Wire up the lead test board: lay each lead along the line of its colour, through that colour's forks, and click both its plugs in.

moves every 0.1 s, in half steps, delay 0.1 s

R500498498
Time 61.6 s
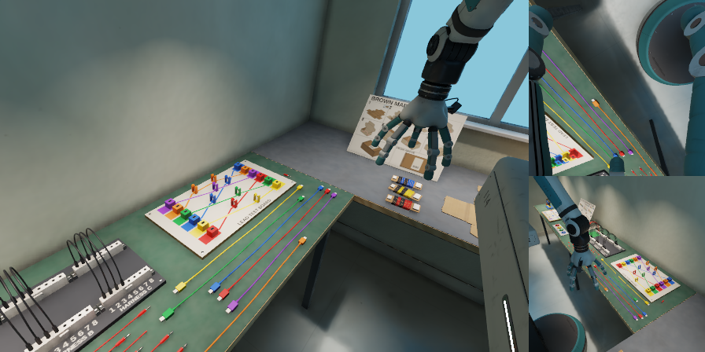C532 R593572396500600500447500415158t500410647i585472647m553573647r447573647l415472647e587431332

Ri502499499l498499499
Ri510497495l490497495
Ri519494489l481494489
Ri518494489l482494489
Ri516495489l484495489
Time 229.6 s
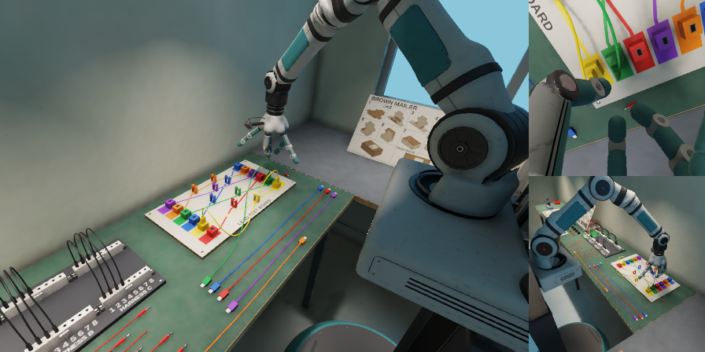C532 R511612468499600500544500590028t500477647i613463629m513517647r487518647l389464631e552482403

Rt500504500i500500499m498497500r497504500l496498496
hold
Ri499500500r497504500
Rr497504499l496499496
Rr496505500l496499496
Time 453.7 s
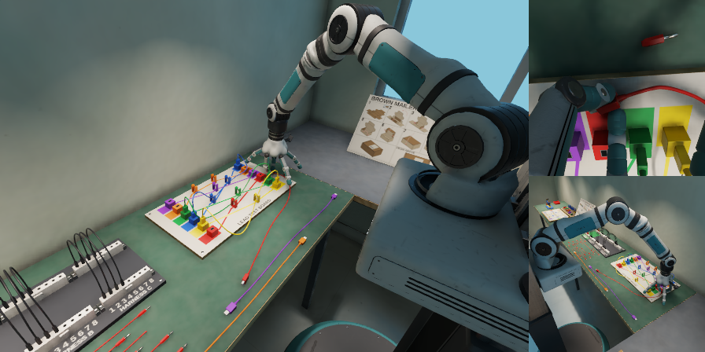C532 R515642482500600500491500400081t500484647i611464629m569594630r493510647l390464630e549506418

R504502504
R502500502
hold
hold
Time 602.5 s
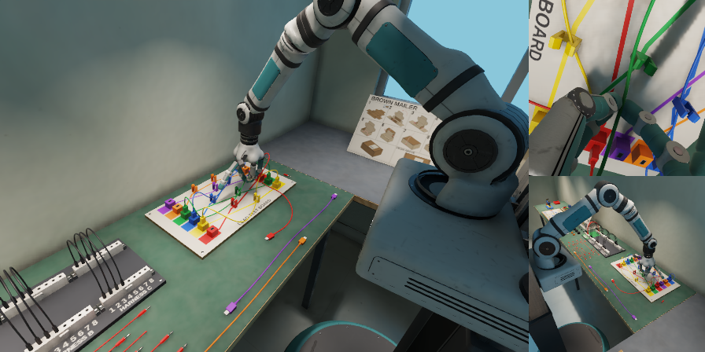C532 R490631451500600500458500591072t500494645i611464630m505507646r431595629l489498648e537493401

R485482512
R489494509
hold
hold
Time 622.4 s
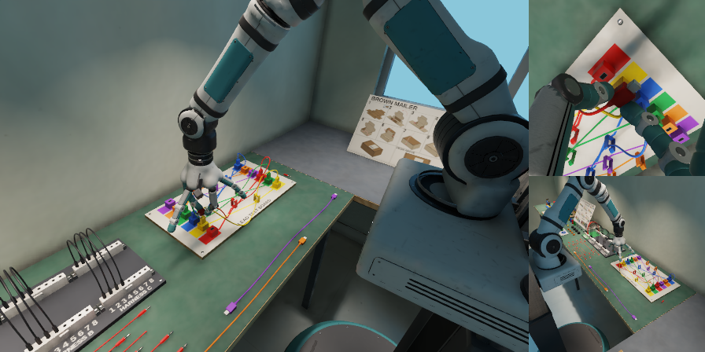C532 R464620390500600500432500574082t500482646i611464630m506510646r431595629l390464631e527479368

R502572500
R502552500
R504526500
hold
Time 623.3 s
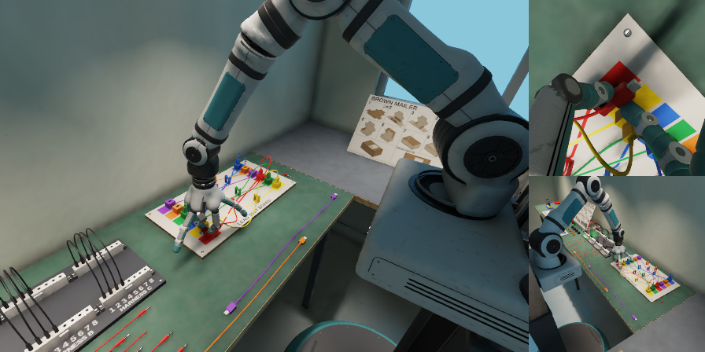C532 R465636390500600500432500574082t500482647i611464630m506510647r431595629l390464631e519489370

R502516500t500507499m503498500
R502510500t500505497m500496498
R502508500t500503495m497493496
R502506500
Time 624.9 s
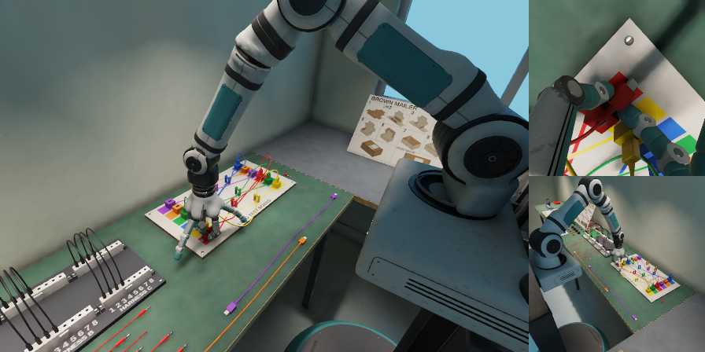C532 R465641389500600500432500573082t500482647i611464630m504511646r431595629l390464631e517493371

Rt500506497m509498501
Rt500502499m499495499
Rt500498502m491496498
Rt500496503m489498498
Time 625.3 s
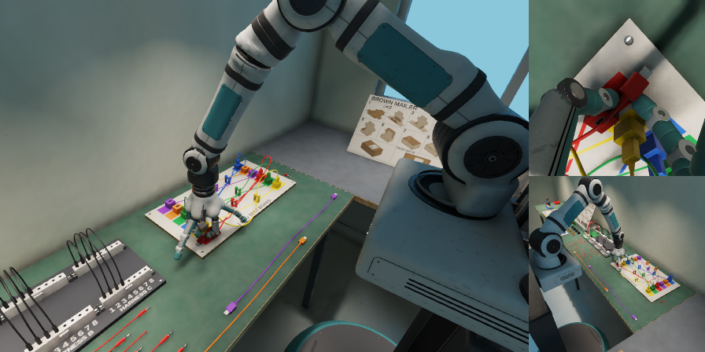C532 R465641389500600500432500573084t500489644i611464630m518510649r431595629l390464631e517493371

Rt500496502m486500496
Rm494501498
Rm499501500
Rm503500501
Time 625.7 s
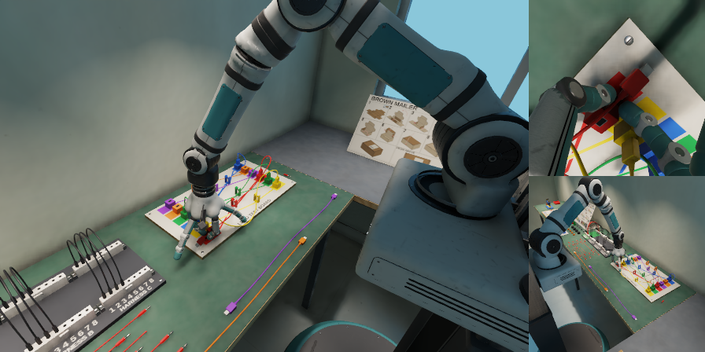C532 R465641389500600500432500573079t500485646i611464630m504509645r431595629l390464631e517493371

hold
hold
hold
hold
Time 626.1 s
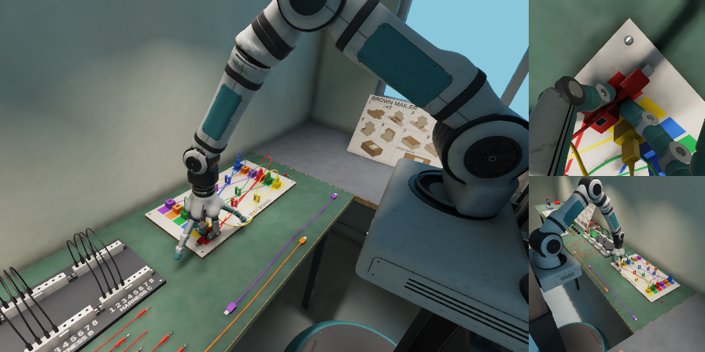C532 R465641389500600500432500573080t500484646i611464630m506509646r431595629l390464631e517493371

hold
hold
hold
hold
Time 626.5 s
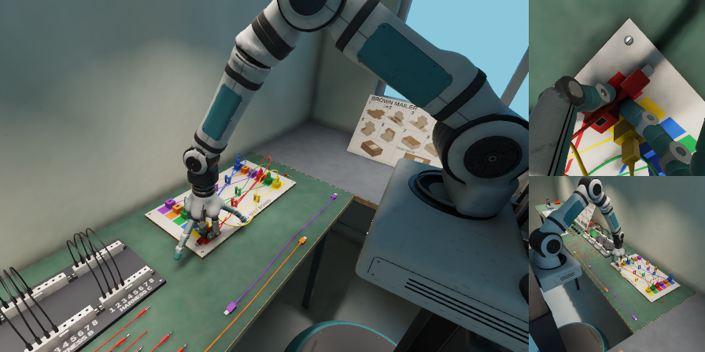C532 R465641389500600500432500573081t500484646i611464630m507509646r431595629l390464631e517493371

hold
hold
hold
hold
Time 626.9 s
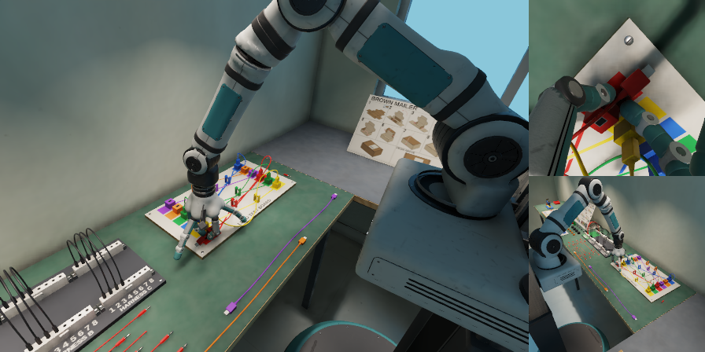C532 R465641389500600500432500573081t500484646i611464630m507509646r431595629l390464631e517493371

hold
hold
hold
hold
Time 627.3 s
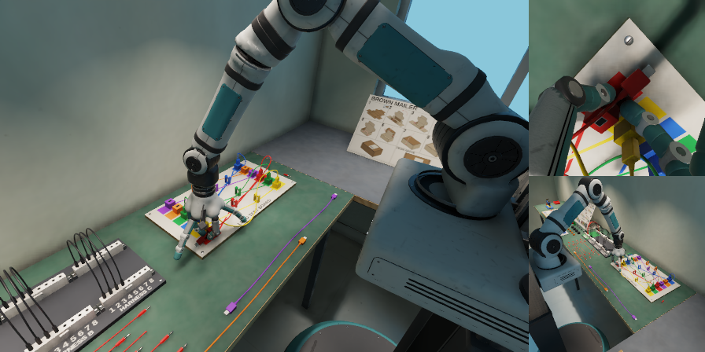C532 R465641389500600500432500573081t500484646i611464630m507509646r431595629l390464631e517493371

hold
hold
hold
hold
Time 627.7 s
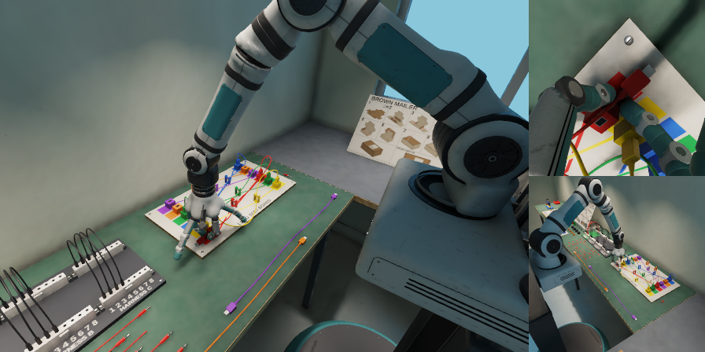C532 R465641389500600500432500573081t500484646i611464630m507509646r431595629l390464631e517493371

hold
hold
hold
hold
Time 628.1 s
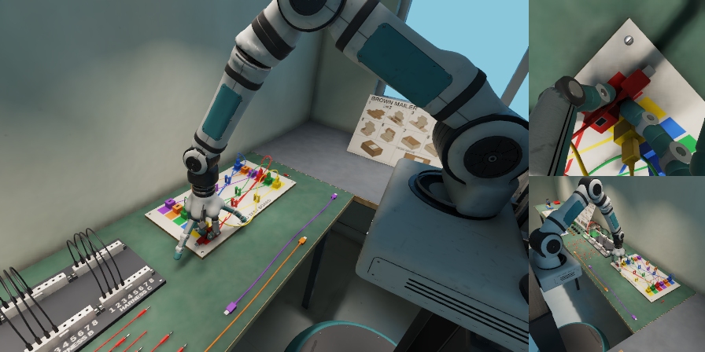C532 R465641389500600500432500573081t500484646i611464630m507509646r431595629l390464631e517493371

hold
hold
hold
hold
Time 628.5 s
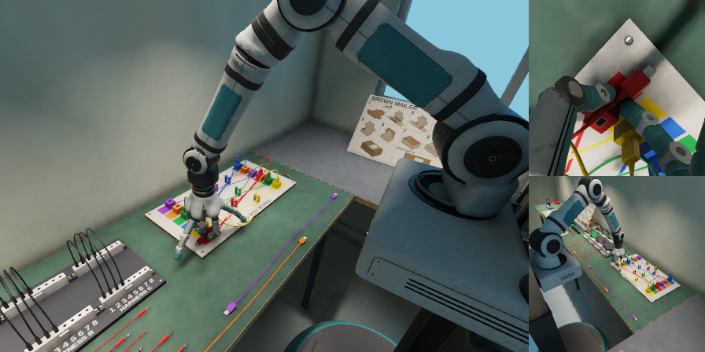C532 R465641389500600500432500573081t500484646i611464630m507509646r431595629l390464631e517493371

hold
hold
hold
hold
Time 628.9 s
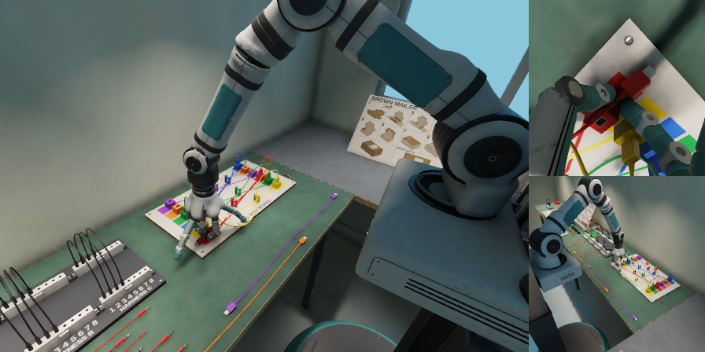C532 R465641389500600500432500573081t500484646i611464630m507509646r431595629l390464631e517493371

hold
hold
hold
hold
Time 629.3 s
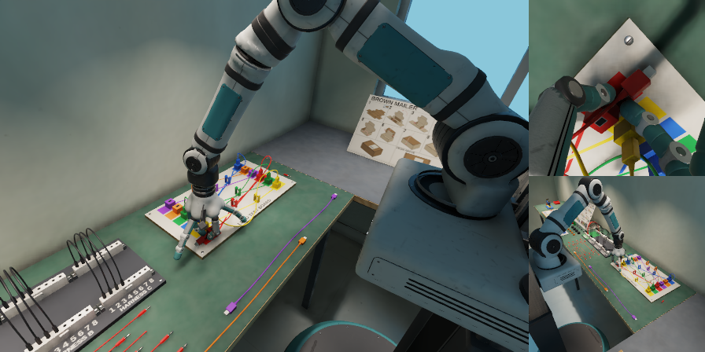C532 R465641389500600500432500573081t500484646i611464630m507509646r431595629l390464631e517493371

hold
hold
hold
hold
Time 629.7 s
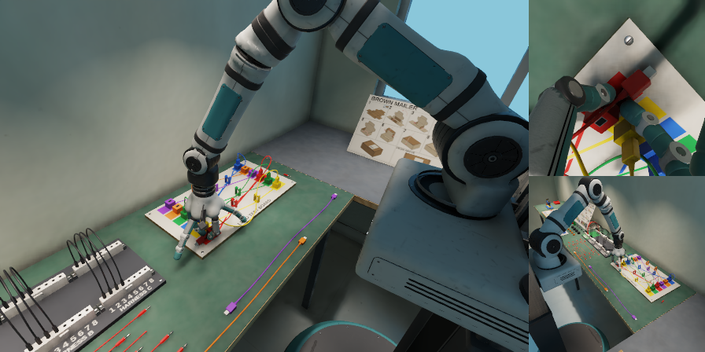C532 R465641389500600500432500573081t500484646i611464630m507509646r431595629l390464631e517493371

hold
hold
hold
hold
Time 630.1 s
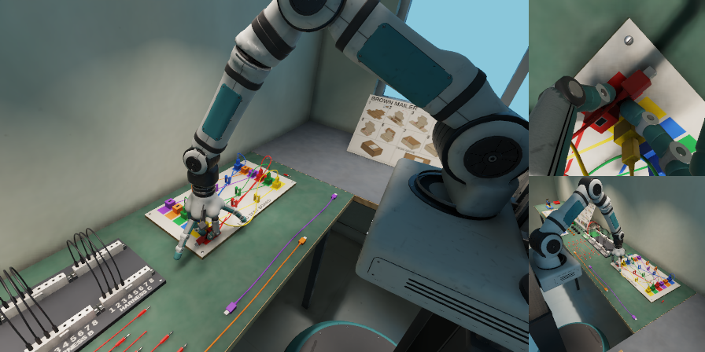C532 R465641389500600500432500573081t500484646i611464630m507509646r431595629l390464631e517493371

hold
hold
hold
hold
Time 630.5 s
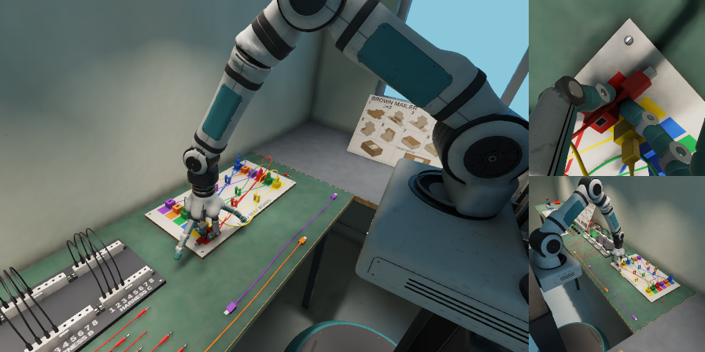C532 R465641389500600500432500573081t500484646i611464630m507509646r431595629l390464631e517493371

hold
hold
hold
hold
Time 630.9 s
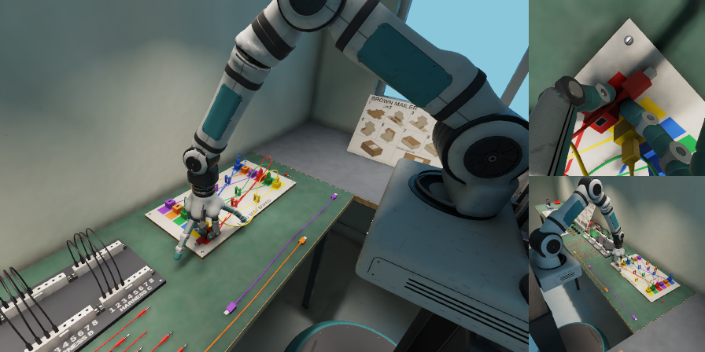C532 R465641389500600500432500573081t500484646i611464630m507509646r431595629l390464631e517493371

hold
hold
hold
hold
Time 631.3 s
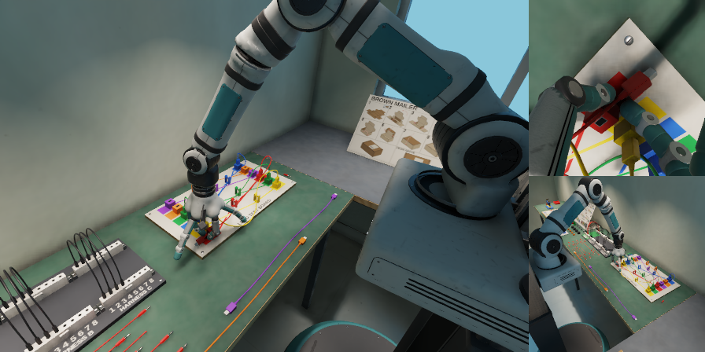C532 R465641389500600500432500573081t500484646i611464630m507509646r431595629l390464631e517493371

hold
hold
hold
hold
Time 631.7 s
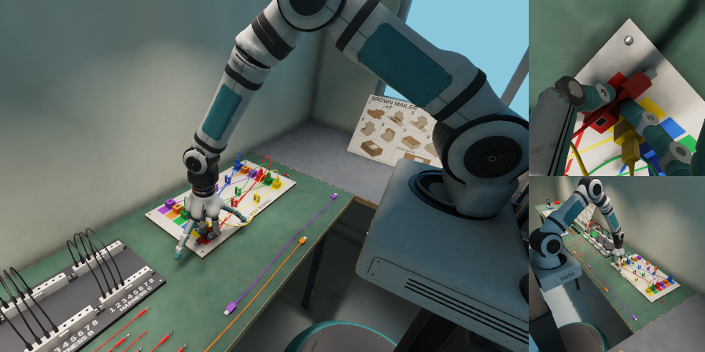C532 R465641389500600500432500573081t500484646i611464630m507509646r431595629l390464631e517493371

hold
hold
hold
hold
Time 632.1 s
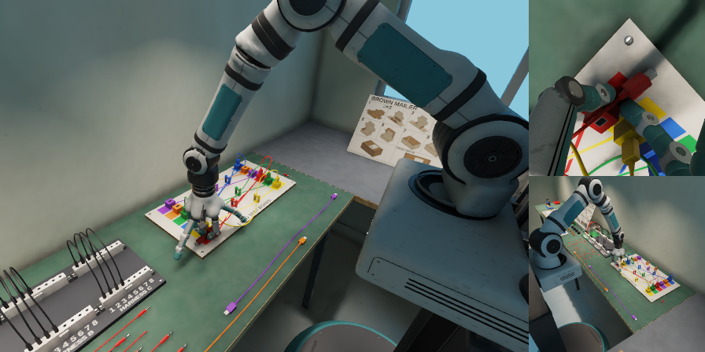C532 R465641389500600500432500573081t500484646i611464630m507509646r431595629l390464631e517493371

hold
hold
hold
hold
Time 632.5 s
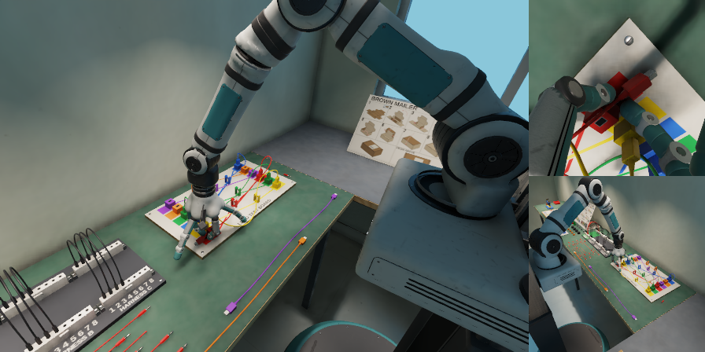C532 R465641389500600500432500573081t500484646i611464630m507509646r431595629l390464631e517493371

hold
hold
Rt500495500m504506500
hold
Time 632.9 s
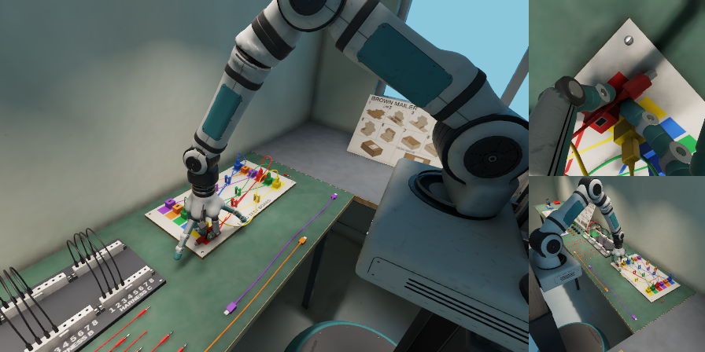C532 R465641389500600500432500573081t500484646i611464630m507509646r431595629l390464631e517493371

Rm505506500
hold
hold
hold
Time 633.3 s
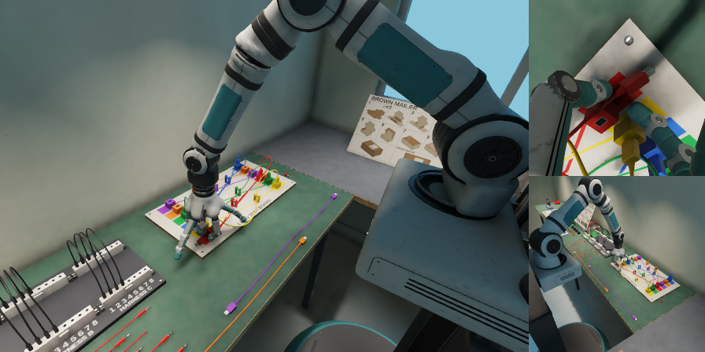C532 R465641389500600500432500573089t500479646i611464630m512516646r431595629l390464631e517493371

hold
hold
hold
R502496498495518506500
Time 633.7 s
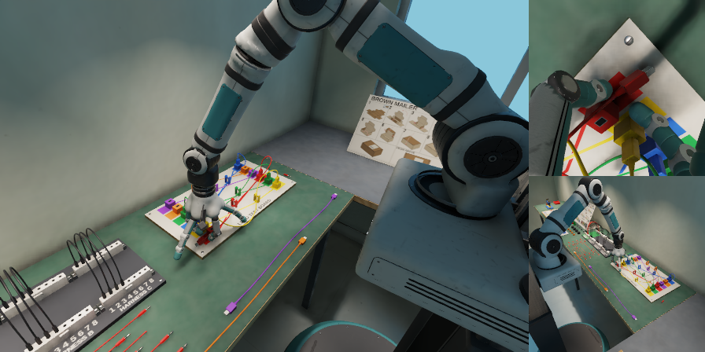C532 R465641389500600500432500573090t500479646i611464630m512516646r431595629l390464631e517493371

R500496496491536509500
R499498494487542511500
R497500490487542511500
R495502487491532507500
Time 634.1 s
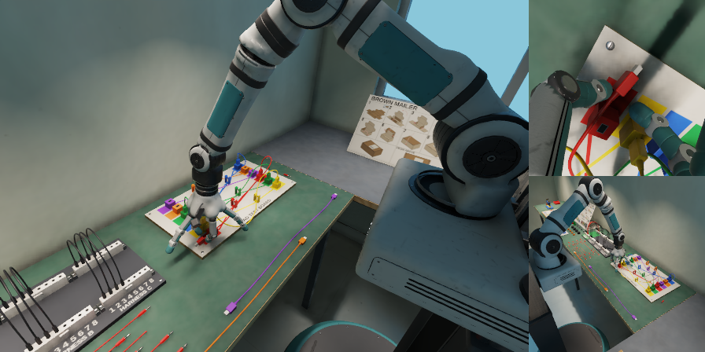C532 R464641388493600494452502588090t500479646i611464630m512516646r431595629l390464631e518492373

R497504488495520506500
R499504490498510504500
hold
hold
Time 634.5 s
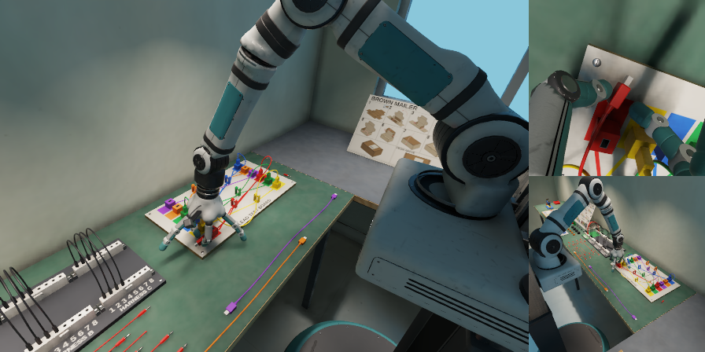C532 R463642385489599492465504594090t500479646i611464630m512516646r431595629l390464631e518492373

hold
hold
hold
hold
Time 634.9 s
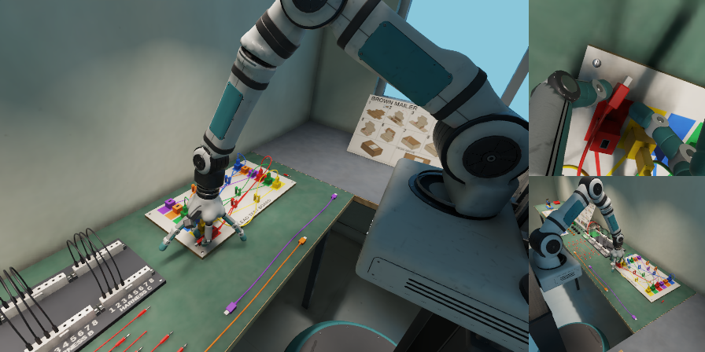C532 R463642386489599492465504593090t500479646i611464630m512516646r431595629l390464631e518492372

hold
hold
R504500498
R507502495
hold
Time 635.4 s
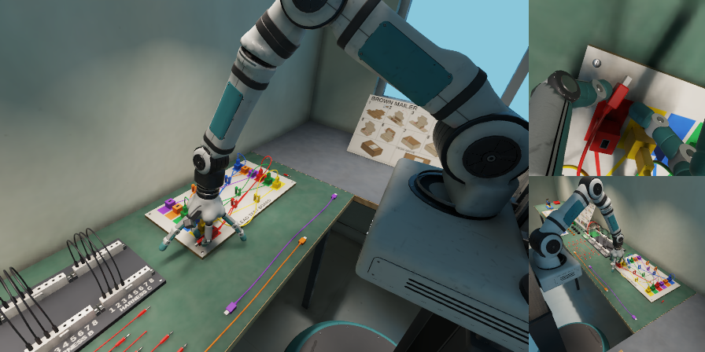C532 R463642385489599492465504593090t500479646i611464630m512516646r431595629l390464631e518492372

hold
hold
hold
hold
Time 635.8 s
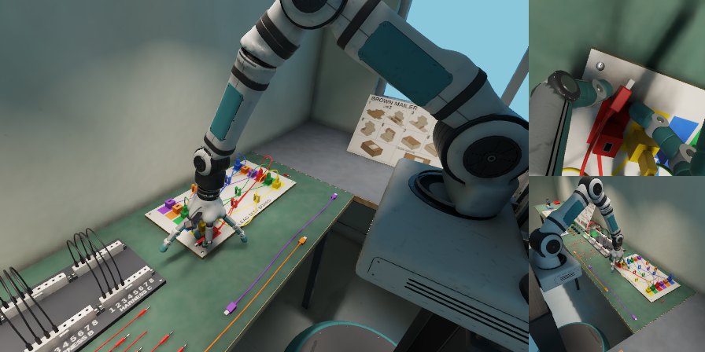C532 R463643385489599492465504593090t500479646i611464630m512516646r431595629l390464631e518492372

hold
hold
Rt500508500m497496500
Rm493491495
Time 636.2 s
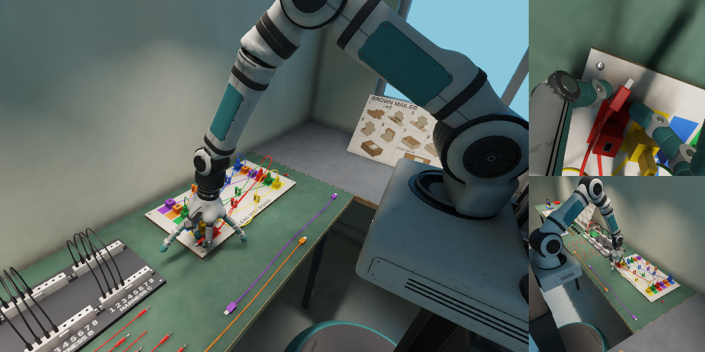C532 R463643385489599492465504593090t500479646i611464630m512516646r431595629l390464631e518492372

Rt500508500m493491494
Rt500509499m493491494
Rt500508499m494492494
Rt500509498m494491493
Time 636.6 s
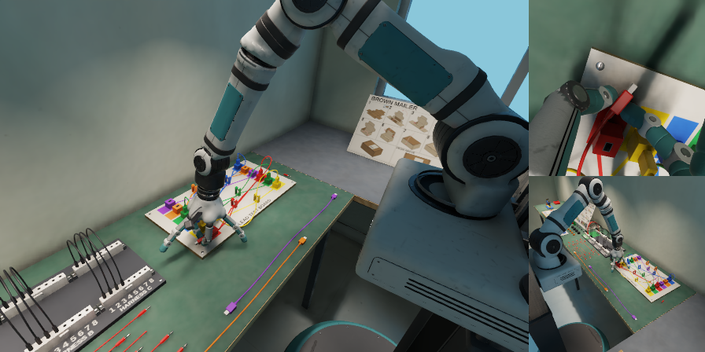C532 R463643385489599492465504593078t500488647i611464630m506509642r431595629l390464631e518492372

Rt500510497
Rt500513495
Rt500516492
Rt500517489
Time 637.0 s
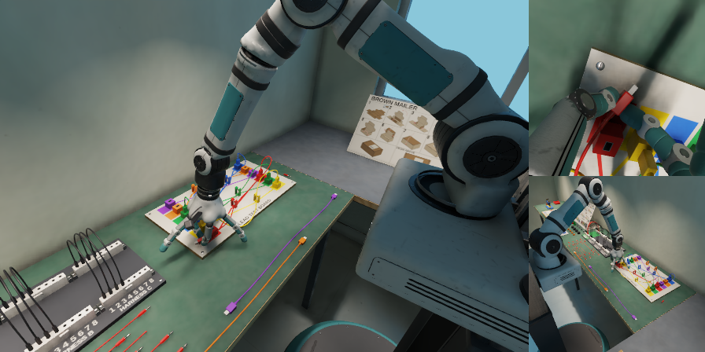C532 R463642385489599492465504593077t500491649i611464630m505511643r431595629l390464631e518492372

hold
hold
hold
R504500500510500499500
